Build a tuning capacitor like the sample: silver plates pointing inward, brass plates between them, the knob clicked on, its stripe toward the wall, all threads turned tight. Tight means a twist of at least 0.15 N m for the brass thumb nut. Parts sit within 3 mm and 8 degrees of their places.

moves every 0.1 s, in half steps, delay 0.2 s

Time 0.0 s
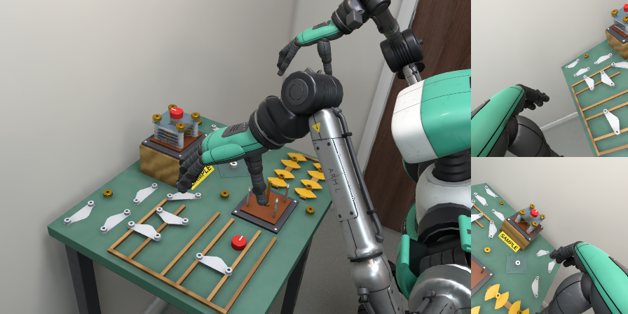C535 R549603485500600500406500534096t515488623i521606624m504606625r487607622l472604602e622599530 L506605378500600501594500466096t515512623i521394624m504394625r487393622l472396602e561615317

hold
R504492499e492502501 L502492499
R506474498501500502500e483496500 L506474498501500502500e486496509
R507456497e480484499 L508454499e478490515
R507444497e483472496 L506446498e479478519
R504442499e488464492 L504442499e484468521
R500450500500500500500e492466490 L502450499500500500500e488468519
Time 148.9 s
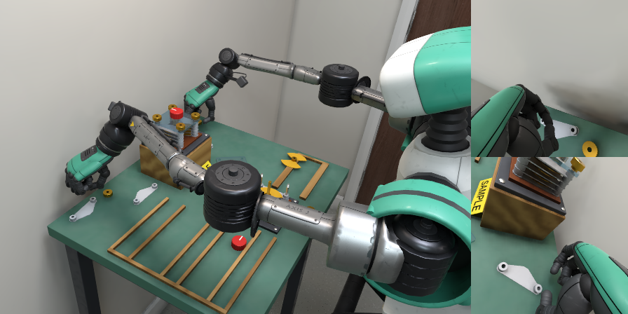C535 R487672532501600500415501447015t517526606i517568607m506543575r490540566l479539560e578619508 L427666442500600500594500535000t518461606i519449607m507457568r490459561l479460555e508616387

R500522500
R500520500
R500518500
R500514500
R502506499
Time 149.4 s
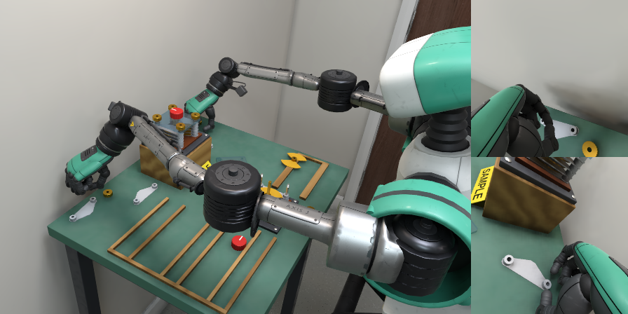C535 R487679533501600500415501448015t517526606i517568607m506543575r490540566l479539560e577622507 L427666442500600500594500535000t518461606i519449607m507457568r490459561l479460555e508616387

R502502499
hold
Rt500501500i500499500
Rt500505500i500495500
R500498500
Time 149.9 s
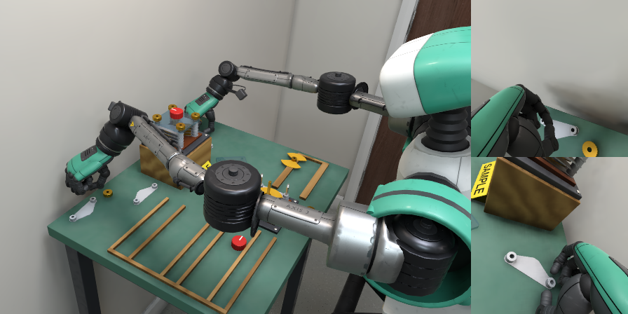C535 R487680532501600500415501447015t517526606i517568607m506543575r490540566l479539560e577623507 L427666442500600500594500535000t518461606i519449607m507457568r490459561l479460555e508616387

Ri500495500
Rt500502500i501495500
Ri501495500
Rt500502500i501495500
Rt500503500i500495500
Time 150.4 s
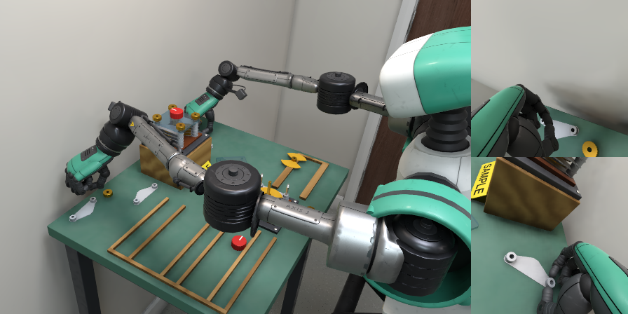C535 R487680532501600500415501447006t517531606i518560608m506543574r490540566l479539560e577623507 L427666442500600500594500535000t518461606i519449607m507457568r490459561l479460555e508616387

Rt500502500i499500500
Rt500501499i500498499m500500499r500500499l500500499
Rt501502498i501497497m500500497r500500497l500500497
R500494500t501500499i501498498
R500486500t500502499i500497499m500500497r500500497
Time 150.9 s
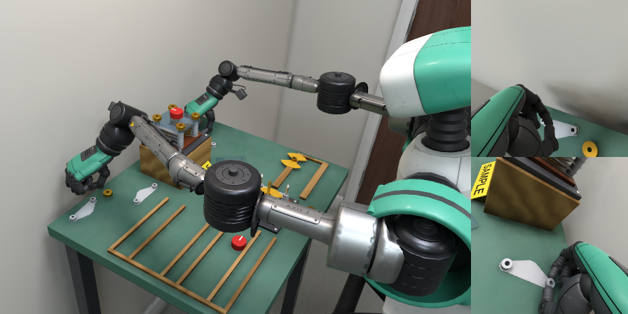C535 R487680532501600500415501447004t517532606i518558608m506543573r490540565l479539559e577623507 L427666442500600500594500535000t518461606i519449607m507457568r490459561l479460555e508616387

R500474500m500500497r500500497l500501498
R502468499m500500497r500501498 Lt500499499
R502470499
R502476499
R500486500
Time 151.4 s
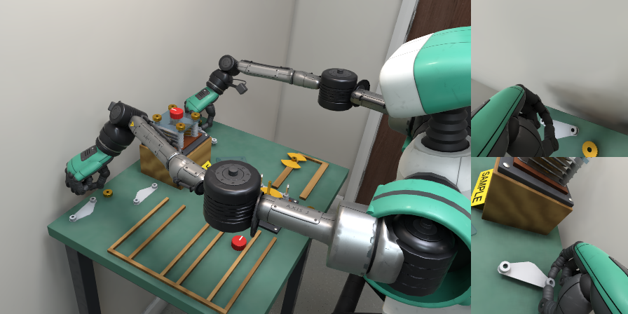C535 R487674533501600500415501447003t517533606i518558608m506543569r490541561l478540556e578620508 L427666442500600500594500535000t517461606i519449607m507457568r490459561l479460555e508616387

R500494500
R499498498
Ri501496498m500501499r499501499l500500499
hold
R504492494r500501498 Lt500498499
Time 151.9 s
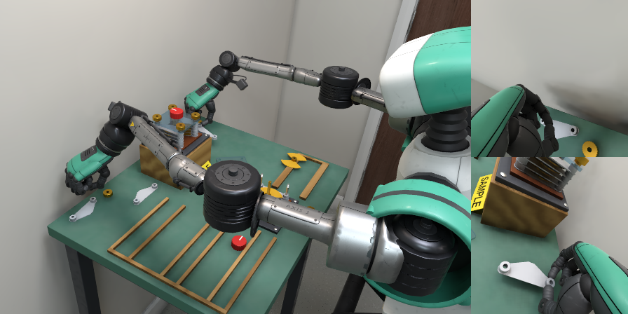C535 R487673532501600500415501448003t517533606i518558608m506544568r490541561l478540555e578619508 L427666442500600500594500535000t517461606i519449607m507457568r490459561l479460555e508616387

R510482486500498500500m500500499l501500499
R519466471500496500500e547476540
R530452455498494501500t500502499m500500499e561466548
R541444438498492501500m500500499
R545446427497490499500i500495498m500500499r500500499l500501499
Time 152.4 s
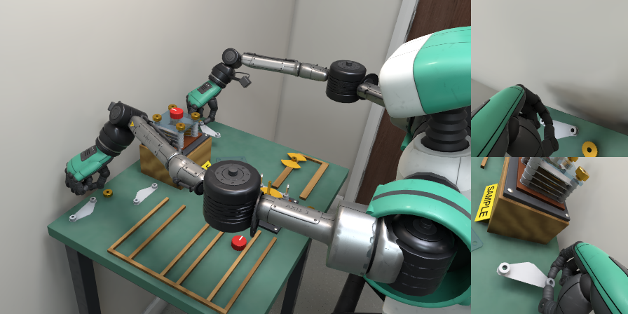C535 R490667527500600500416500445003t517533606i519558608m507544567r490542559l479540554e587615516 L427666442500600500594500535000t517461606i519449607m507457568r490459561l479460555e508617387

R550454422497490499500t501503498i501495497m500500498r499500498
R551462419496488500500t500503498r499501498l500501498
R553468418496488500500m500501498r500501498e546482519
R554476416497488497500m500501498e542482514 Lt500497499i500502499
R555484413497488497500l500500499e537490512
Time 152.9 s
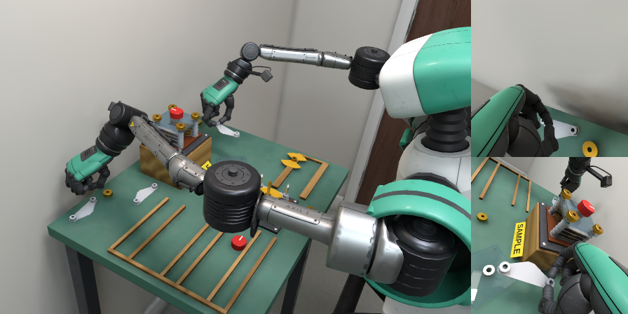C535 R503656506500600498422499438003t517533606i519558608m507544565r490543557l478541552e603609524 L427666442500600500594500535000t517461606i519449607m507457568r490459561l479460555e508617387

R554488411497488497500e536494510
R555494413496488500500e526496507 Lt501498499
R555502413496486500500e524498506
R553510414497488497500e517502504
R552516416497488497500e514502503
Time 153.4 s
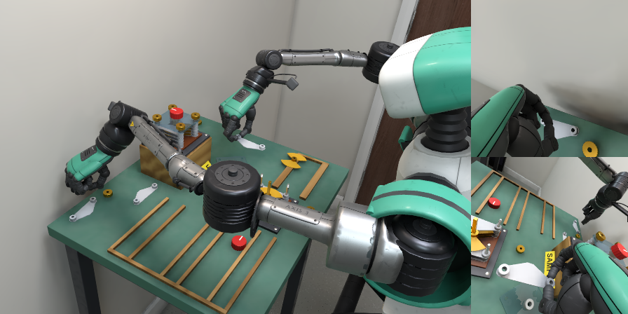C535 R518654483502600496429498430003t517534606i519558608m507545563r490543557l478541551e612607527 L427666442500600500594500535000t518461606i519449607m507457568r490459561l479460555e508617387

R547520425497490499500 L500498500
R542522435497492499500
R529518453 Lt500499499
R517512472 Li500501499
R510506486500498500500
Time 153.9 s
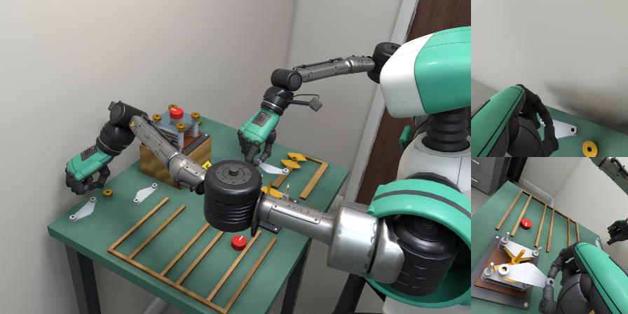C535 R529658465503600495434498424003t517534606i519558608m507545563r490543557l478541551e614608527 L427666442500600500594500535000t518461606i519449607m507457568r490459561l479460555e508616387

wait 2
R500500500
hold
R500502500500502500500
R500504500502506499500 Lt500498500
R502504499504508499500
